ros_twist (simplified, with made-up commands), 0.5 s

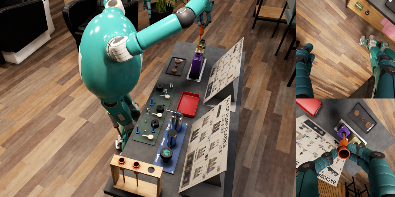R 511 -12 1187, -1 4 -100, -26 96 4, 18, tips 0 -23 145, 12 11 147, -12 13 147. L 268 429 1085, -1 -1 -100, 0 -100 1, 126, tips 0 75 145, 12 -74 147, -12 -74 147. Base. Camera -50 -1290 1866, 13 72 -69, 98 -18 0

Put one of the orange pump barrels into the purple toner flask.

right_twist: {linear: {x: 0.001, y: 0.005, z: -0.117}, angular: {x: 0.00, y: -0.10, z: 0.00}}
right_gripper: {position: 0.003}
right_thumb: {thumb_x: 0.000, thumb_y: 0.000, thumb_z: 0.000}
right_index: {index_x: 0.000, index_y: 0.000, index_z: 0.000}
right_middle: {middle_x: 0.000, middle_y: 0.000, middle_z: 0.000}
left_twist: {linear: {x: 0.000, y: 0.000, z: 0.000}, angular: {x: 0.00, y: 0.00, z: 0.00}}
left_gripper: {position: 0.126}
left_thumb: {thumb_x: 0.000, thumb_y: 0.000, thumb_z: 0.000}
left_index: {index_x: 0.000, index_y: 0.000, index_z: 0.000}
left_middle: {middle_x: 0.000, middle_y: 0.000, middle_z: 0.000}
cmd_vel: {linear: {x: 0.000, y: 0.000}, angular: {z: 0.000}}
